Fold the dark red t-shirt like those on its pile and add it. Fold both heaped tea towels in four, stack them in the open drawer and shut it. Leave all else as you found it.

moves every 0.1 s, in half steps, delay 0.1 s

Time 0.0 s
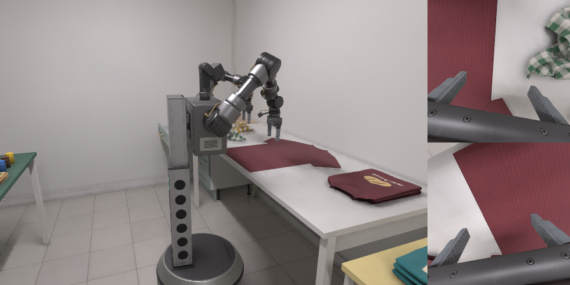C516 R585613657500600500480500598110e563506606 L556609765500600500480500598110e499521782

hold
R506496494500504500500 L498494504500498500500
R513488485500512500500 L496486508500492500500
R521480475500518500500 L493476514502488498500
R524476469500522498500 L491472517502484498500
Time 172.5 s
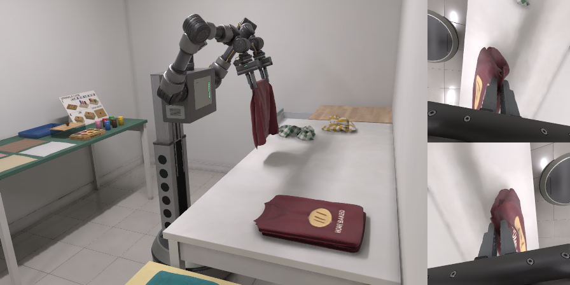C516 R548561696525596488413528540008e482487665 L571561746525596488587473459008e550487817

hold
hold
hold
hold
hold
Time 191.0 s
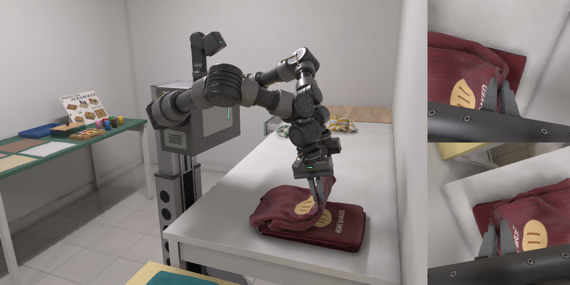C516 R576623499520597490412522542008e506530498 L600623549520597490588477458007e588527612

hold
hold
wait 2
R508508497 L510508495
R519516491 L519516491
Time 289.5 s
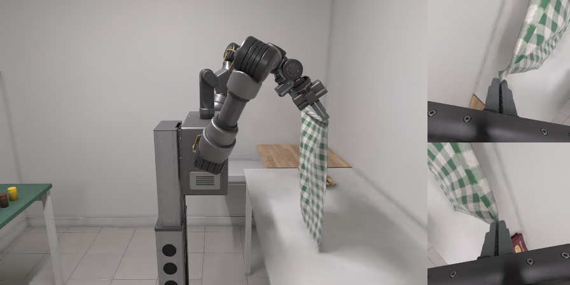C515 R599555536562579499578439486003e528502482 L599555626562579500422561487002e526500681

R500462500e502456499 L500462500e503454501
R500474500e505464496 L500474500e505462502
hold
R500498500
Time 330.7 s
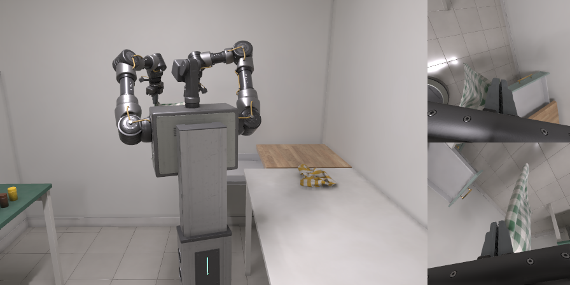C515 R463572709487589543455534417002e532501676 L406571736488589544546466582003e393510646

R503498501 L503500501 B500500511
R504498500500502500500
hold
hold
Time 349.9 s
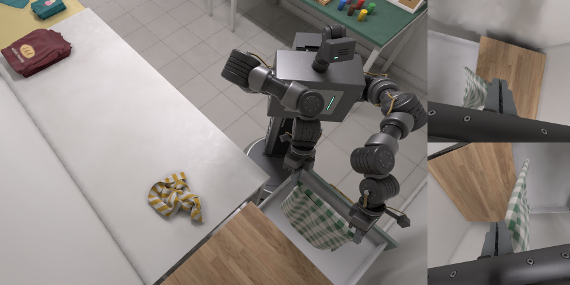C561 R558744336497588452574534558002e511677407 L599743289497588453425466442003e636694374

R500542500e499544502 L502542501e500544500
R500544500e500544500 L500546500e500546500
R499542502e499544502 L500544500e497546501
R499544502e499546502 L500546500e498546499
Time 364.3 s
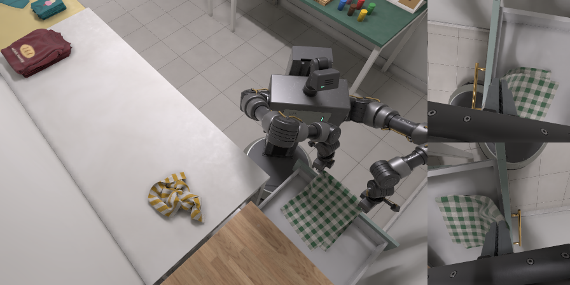C561 R615832386512598487569501572002e552734385 L657832337512598487419502441003e699740372

R501502498500498500500 L511496510
R501502498499496502500 L516494514
R503502499499496502500 L520492515e518492517
R503502499500496500500 L520492515e517492518
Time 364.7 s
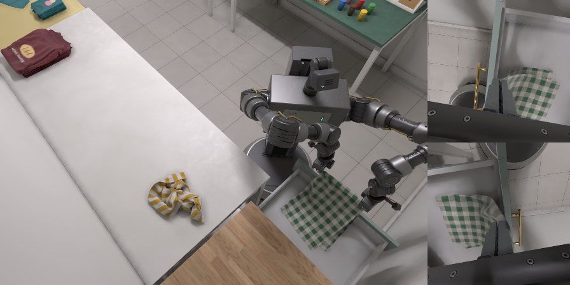C561 R615832385511598487568502573002e553734385 L659831339512598487419501441003e702739374

R501504498500496500500 L518494515e518494517
R501504498500496500500 L516494514
R501502498500496500500 L515494511
hold
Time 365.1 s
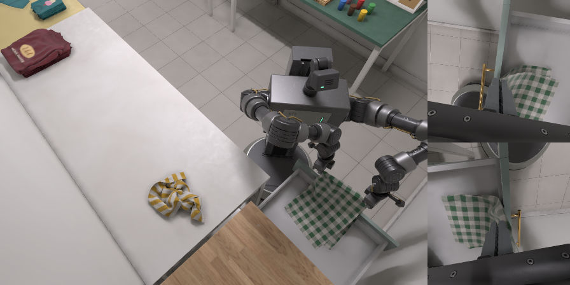C561 R615833385512598487566502575002e553735385 L663830342512598487419501441003e705738377

L503498503
hold
hold
hold
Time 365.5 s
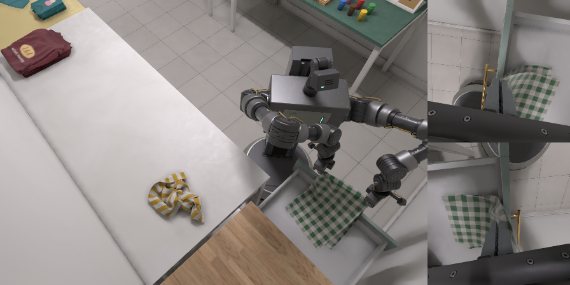C561 R615833385512598487565502576002e553735385 L663830343512598487419502441003e706738378

hold
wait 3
R493484496499500502500 L492486491496504505500
R488468492497500503500 L482472483492508510500
R483454488 L475460479487512515500
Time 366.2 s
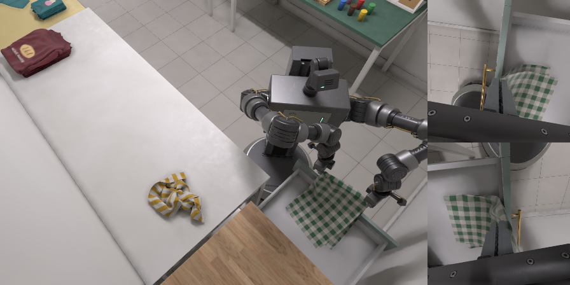C561 R614830384511598487565503576002e551733386 L662827341508598484418498443003e707738379

R479452489497500503500 L474458478484514516500
R476450483495502503500e475462525 L470454475484516516500
R477448482494502504500 L469454473484516516500
R473446480494500506500 L466452470482516517500
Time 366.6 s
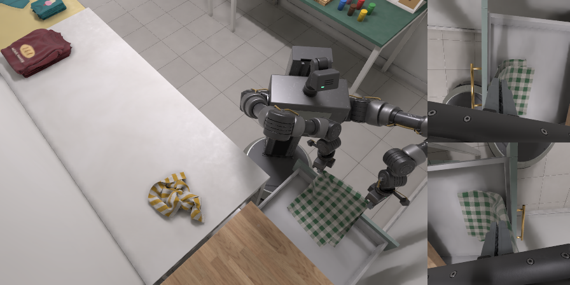C561 R610820381509598483566507575002e547726391 L656819337495597474414483452003e711737383

R472444478492500506500 L464450469479518518500
R468442475492500506500 L463448466478518520500e523500520
R468442475492502506500 L461448466477518520500
R465442471489500507500 L458444463475520519500
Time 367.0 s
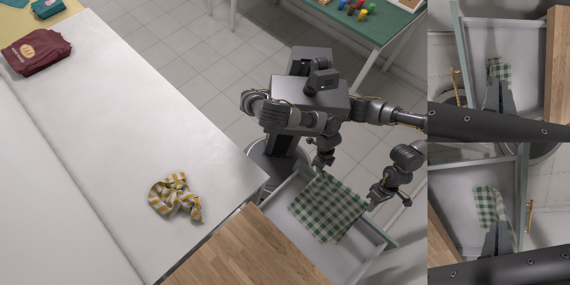C561 R604809376505597478566513574002e542719396 L648809330479590463412466467003e716737387

R463440471487500508500 L456442460475520519500
R460436468485496512500 L455438457473520518500
R459434465483494513500e492460550 L455436457470520520500
R456434462482492517500e493462552 L453434457468522519500
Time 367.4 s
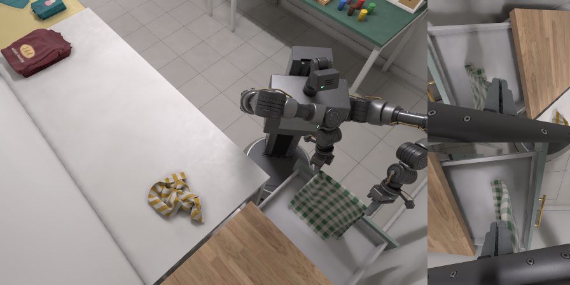C561 R597797369499595469562525574002e538712404 L639797322462579451414451486003e719739388

R454434461479490518500e495466551 L451434456466522518500
R452440461481488519500e495472545 L452440454467518516500
R451446458481488519500 L452446454467516516500
R451456458481490519500 L452456454469514517500
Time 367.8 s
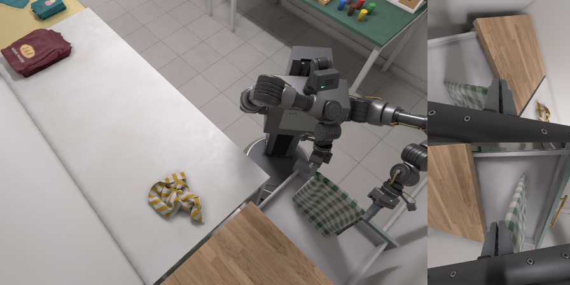C561 R587784362491589456553542574002e537707413 L630784314447562442420440509003e720743386

R451464458483490518500 L452464454470512515500
R453476459486492516500 L455476453474510514500
R451484458489492515500 L455484453477508513500e484520471
R450490460489494513500 L454492455479506512500
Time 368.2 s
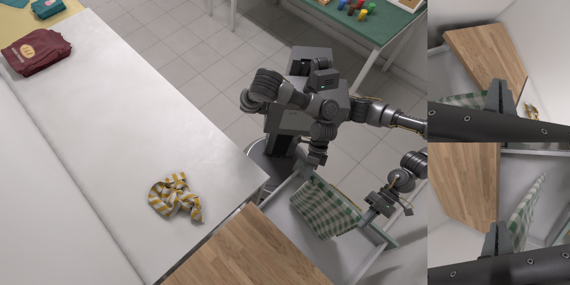C561 R578779353485583447543554572002e535705415 L620779306437545437428436526003e718747381

R450492460492494510500 L455494457480506510500
R453494463492494510500 L457496458482504509500
R456496462493496508500 L461496459484504509500
R457498464495496509500e482502496 L462500462487502508500
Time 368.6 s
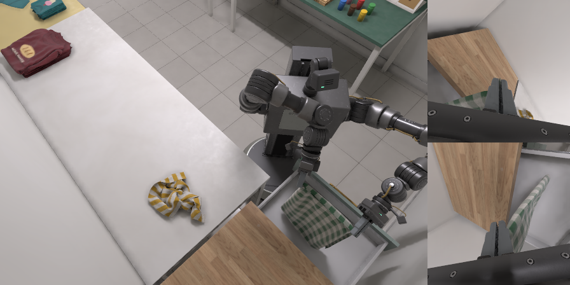C561 R570777346482579442536560571002e530706414 L611777298431534435434435536003e713751375

R460500468496498507500e484502497 L467502466489502509500
R475500481496498505500 L479502476
hold
hold
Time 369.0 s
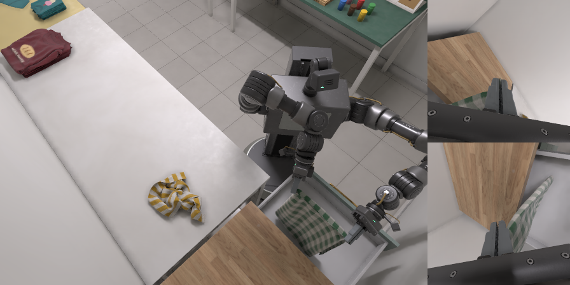C561 R564777341481577440533563570002e528706414 L606777293429528435437434540003e709754371

R499500504
hold
hold
hold
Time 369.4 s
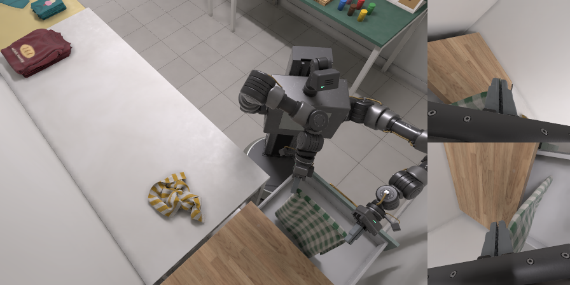C561 R564777341480577440533563570002e528706414 L606777293429527435437434541003e709754371

hold
hold
hold
hold
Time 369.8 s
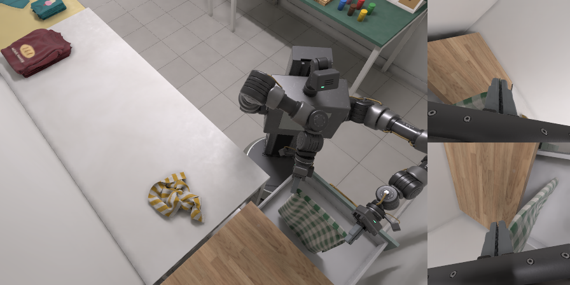C561 R564777341480577440533563570002e528706414 L606777294429527435437434541003e709754371

hold
hold
hold
hold
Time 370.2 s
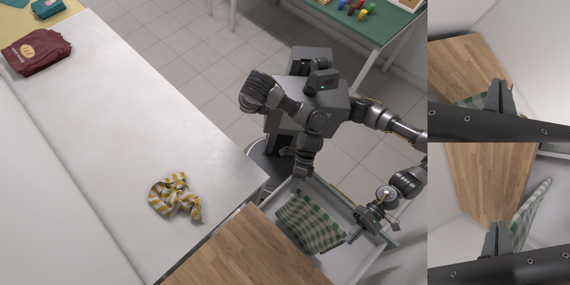C561 R564777341480577440533563570002e528706414 L606777294429527435437434541003e709754371

hold
hold
hold
hold
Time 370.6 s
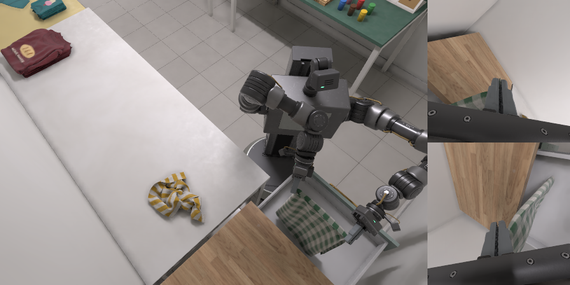C561 R564777341480577440533563570002e528706414 L606777294429527435437434541003e709754371

hold
hold
hold
hold
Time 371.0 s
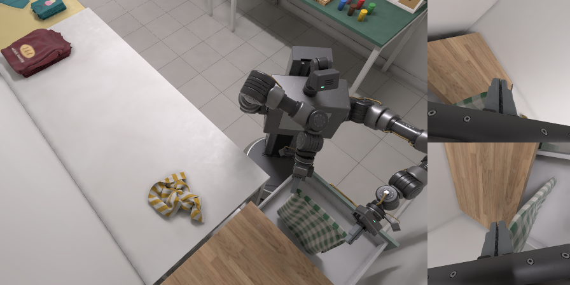C561 R564777341480577440533563570002e528706414 L606777294429527435437434541003e709754371

hold
hold
hold
hold
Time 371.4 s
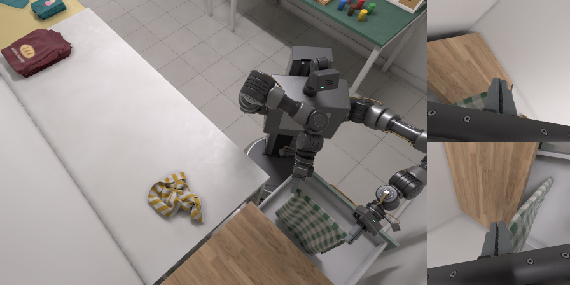C561 R564777341480577440533563570002e528706414 L606777294429527435437434541003e709754371

hold
hold
hold
hold
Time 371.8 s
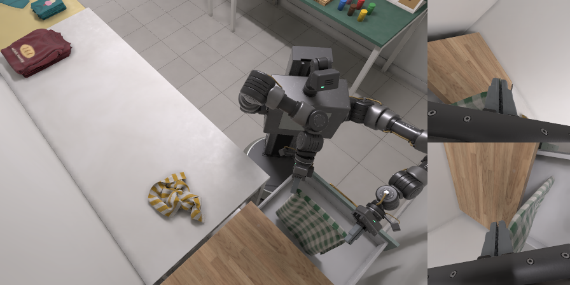C561 R564777341480577440533563570002e528706414 L606777294429527435437434541003e709754371

hold
hold
hold
hold
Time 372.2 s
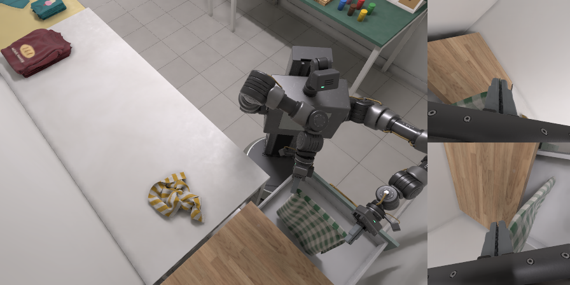C561 R564777341480577440533563570002e528706414 L606777294429527435437434541003e709754371

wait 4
R484502490 L488504485
R470504477 L474506472
R460510468 L463512464
R460514468 L466516463
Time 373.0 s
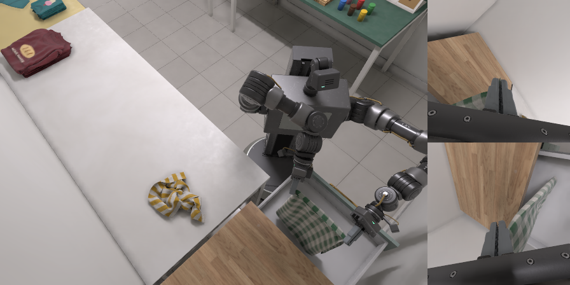C561 R561777338480577439533563570002e525707412 L603777291429527435437434541003e705754368

R467518474 L473518468
R475518481 L479520474
R479524487 L485524482
R484526490 L490530486
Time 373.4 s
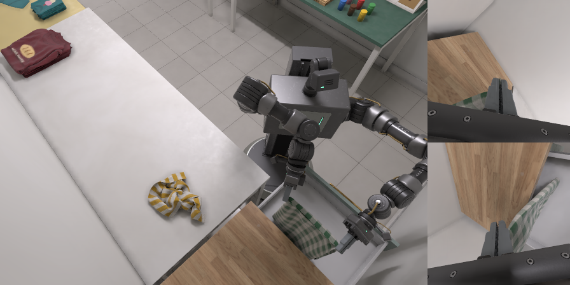C561 R555781333480577440533563570002e521710409 L597781285429528435437434541003e699757364

R492538497 L498538493e496514492
R501546503 L505548497
R506548508 L509550503
R511546512e513510485 L515548505
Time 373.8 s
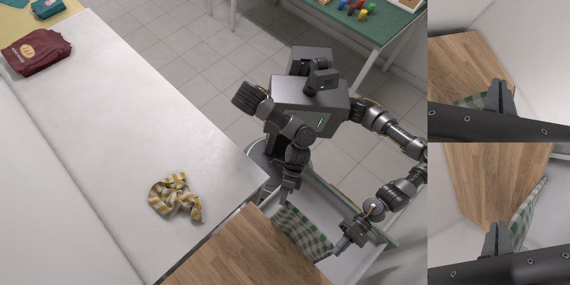C561 R554787332480577440533563570002e520712406 L596786285429527435437434541003e698759363

R517538518503502499500 L523540514
R526528528506504496500 L532530524501500498500
R536520537508506494500 L542520533501500496500
R542518544509506492500 L547518537504498495500
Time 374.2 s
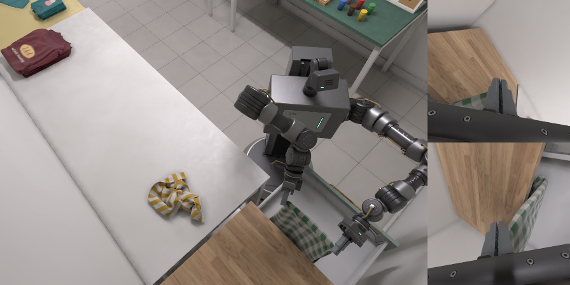C561 R558794336481579441535561571002e524713403 L600794288429528435437434540003e705763365

R544516544511506493500 L548518539504498495500
R544514544511506491500 L548516539504498495500e544492532
R543514542511506491500 L548516539506498496500
R543512542510504491500 L547514537508498496500
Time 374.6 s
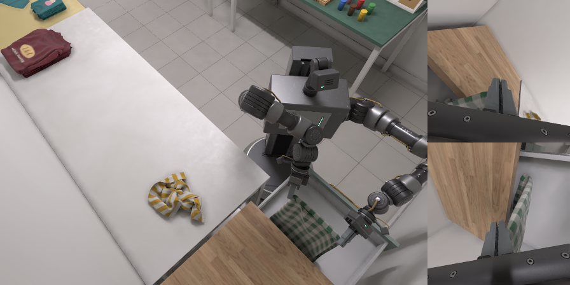C561 R567797344483583447541555573002e529713403 L609797296431531435435435538003e714763370

R542512544510504491500 L547512537507498498500
R544512544511506491500e520496504 L548512539507496498500
R544512544512506489500e522498503 L548512539509496497500
R545512543512506489500 L548514539511496498500
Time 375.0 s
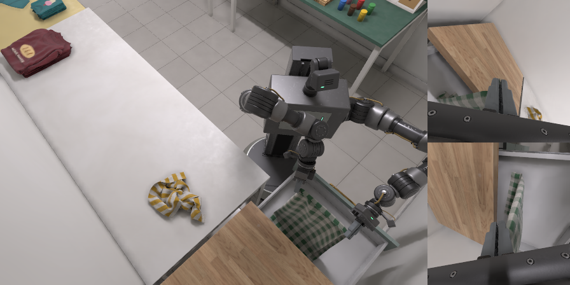C561 R575799350487587452546548574002e531713403 L617799303432534436434434535003e720763375

R543514542512506489500 L544516538512496496500
R541518541512506489500 L545518536512494496500
R541524541512506489500 L543524536515492494500
R540530539512506489500 L543530536517492493500
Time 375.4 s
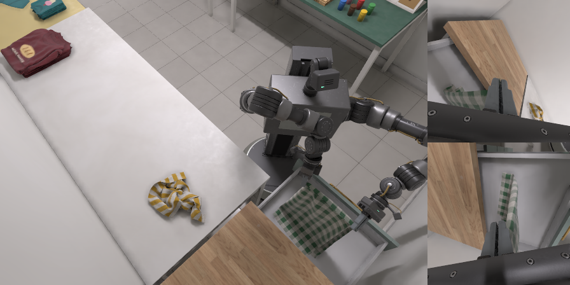C561 R583801358492591459553539575002e535713403 L625801310434541437432433528003e727763382

R540534539512508489500 L542536533522490491500
R537538536514508490500 L540538532525488489500
R537540536514506490500 L538540532525488487500e500476513
R535540535511506491500 L536542531525486487500e497474509
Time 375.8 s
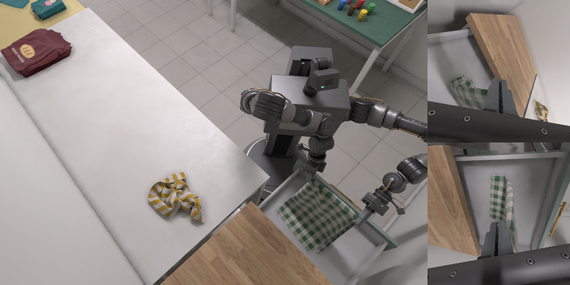C561 R591807365496594466559530575002e538717399 L633807317440552439427433515003e731762387

R533538534511506491500 L534540530525486487500
R533538534511504493500 L534538530526486486500
R532536532511502493500e519520481 L533536528524486485500
R530536529511502493500e518518483 L532536525524484485500
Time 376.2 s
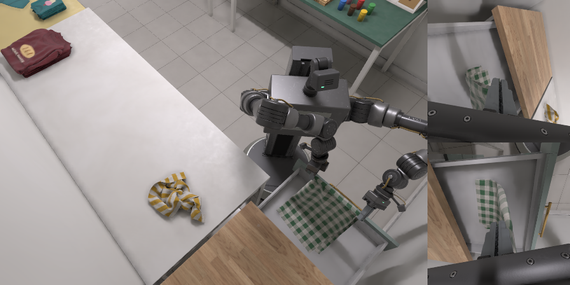C561 R599815372501596474563520575002e542722394 L641815324451568445420439496003e730756388

R528532529509502492500 L530534525524484485500
R526532528509502492500 L529534527525484483500
R527532526509502492500 L528532524523484482500
R526530523508502494500 L526530523523484482500
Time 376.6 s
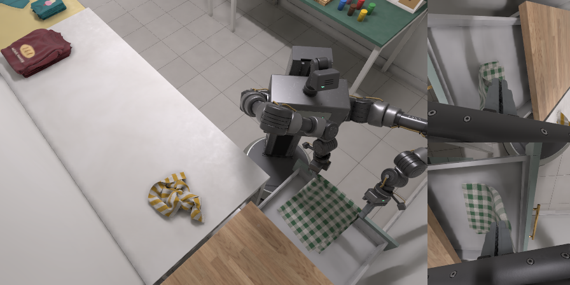C561 R604821376505598479565513575002e545726390 L646822329464580452416449479003e726751386

R526530523508500494500 L525530521523484482500
R524528523508500494500 L523528520521484482500
R520526522506500494500 L521526520521484482500
R519524519506500496500 L520524517519484481500
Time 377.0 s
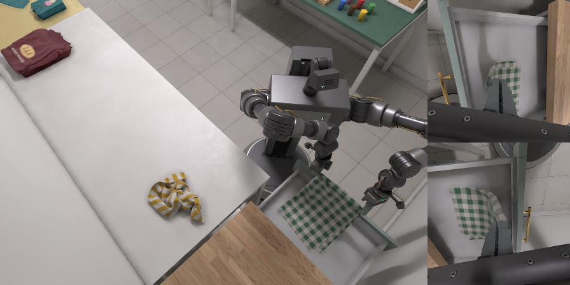C561 R609827381509598484565507575002e548730387 L651827333478589461414463464003e719747382

R517524518506500496500 L518522517518484483500
R516522516 L516520516516486484500
R509514510503500497500 L509514510510492489500
hold
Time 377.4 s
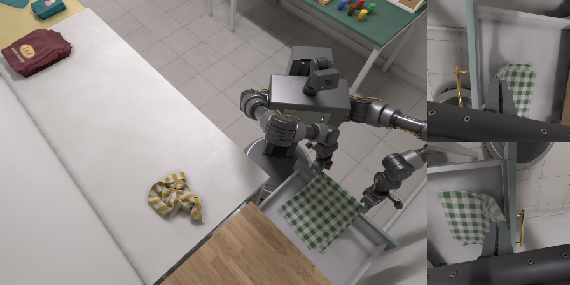C561 R612832384511599487565503576002e551734385 L655832336492595470415478452003e712744379

R499500502
hold
hold
hold
hold
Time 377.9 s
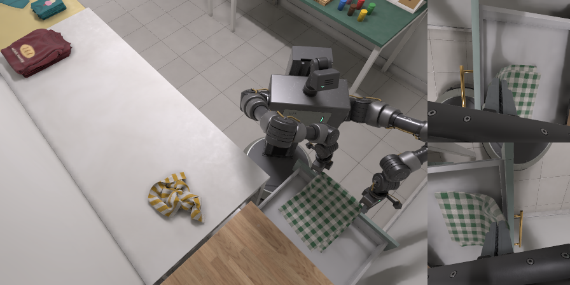C561 R613832384512599487565502576002e550734385 L655832336493595471415479452003e712744378

hold
R492500493497498503500 L490500492503500497500
R482502483494494506500 L480502483506502494500
R476504477493492508500 L472504478509504492500
R472506476493492508500 L468506475509506492500
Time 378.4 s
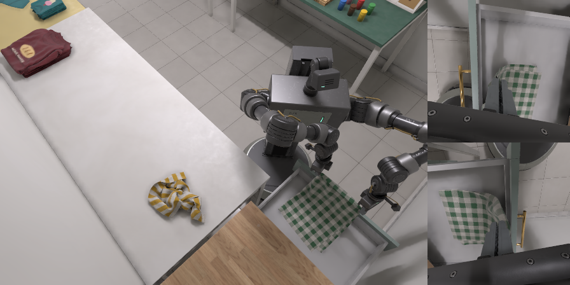C561 R610832381509598485563507578002e550733385 L652832333496597474414484452003e706743375

R472508476493492508500e497494503 L468508475509506492500
R472510476495492509500e495496503 L468512475509506492500
R471514473496490507500e491500497 L467512474507508492500
R469516473496490505500 L465514473506508494500
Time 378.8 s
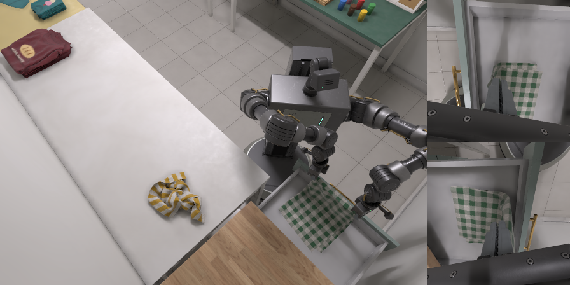C561 R605834376504598481557513581002e549733385 L645835328500598480411491455003e695743369

R467518472499488504500 L465516473506510494500
R467520474501488503500 L465522473508510496500
R467526472501486503500 L465526473506512496500
R465530471504486501500 L465532473506514496500
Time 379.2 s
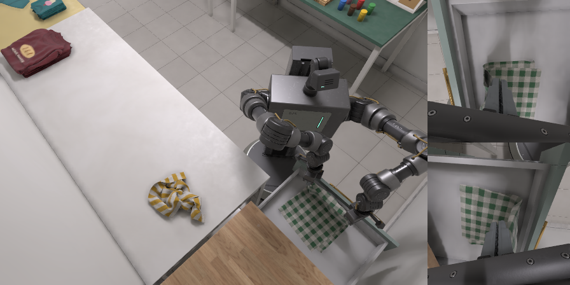C561 R598839371504598482550514585002e544736382 L638839323502599485408496461003e684746363

R465536473506486502500 L465536473506514496500
R462540475506486500500 L465540473505514497500
R464544475506486500500 L465542473505514497500
R467542474506486500500 L467542474504516499500
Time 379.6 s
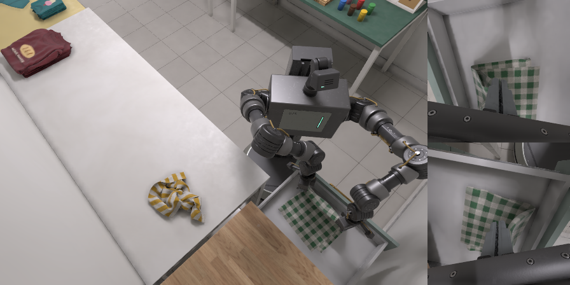C561 R591846366505599486541510590002e536742377 L631846318503599489404500471003e674751358

R467542474506486502500 L467542474504516499500
R466540476504486501500e475528487 L467540474504514499500e459548478
R468540476504486501500e477526488 L466540476505512497500
R466538476504488501500e477526488 L468540476505512497500
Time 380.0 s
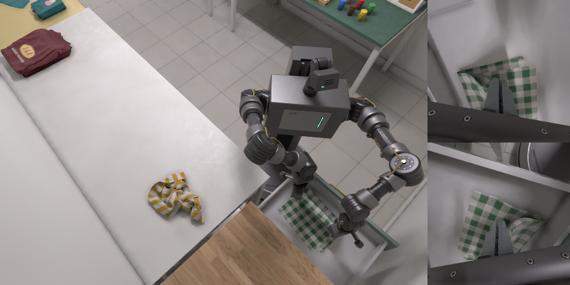C561 R585854361506599490533508594002e532747375 L625854313503600492402501479003e667757355

R468540476504488501500 L470538477504512499500
R470540477504488501500 L470538477504512499500
R474538478504488501500 L472538478504512501500e459546490
R475536481502488501500 L474538478504512501500e463550492
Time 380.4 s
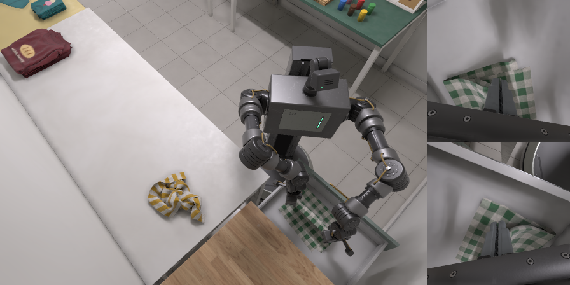C561 R578863356505600494524505597002e527755372 L618862308503600496401503489003e655768352

R474536483501490503500 L477538482502510501500
R476534483503490503500 L477534482502510501500
R478534484503490503500 L478534484501510503500
R480532485503490503500 L480532485503510503500e466546499
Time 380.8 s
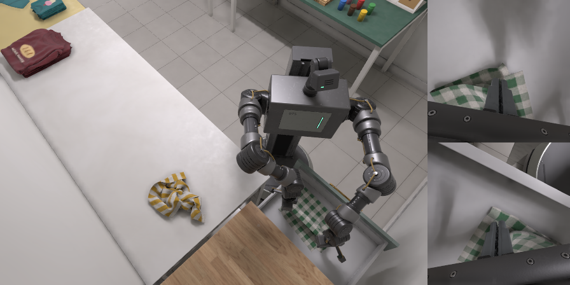C561 R573870353504600496517503598002e525760370 L613870304502600498400502496003e648776351

R481532487503492505500e489538490 L484532486503510503500
R484528490503492505500 L485528489503508503500
R489518494 L490518492
hold
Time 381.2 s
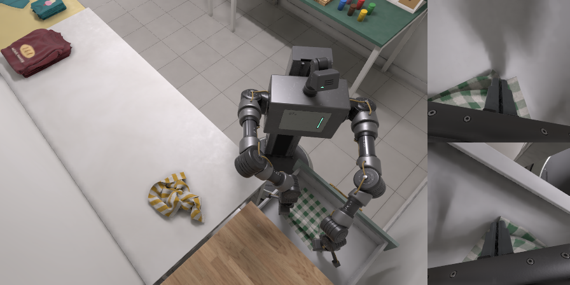C561 R570875350502600498512502599002e523766369 L610875302500600500400500501003e642783352

R499500502
L502498501500502500500
hold
hold
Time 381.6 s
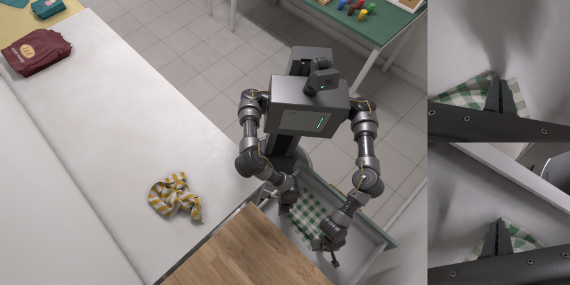C561 R570875350502600497512502599002e523766369 L610875302500600500400500501003e642783352

hold
R500506500 L501506496
R498512499 L500512494498504499500
R498514499 L498514493
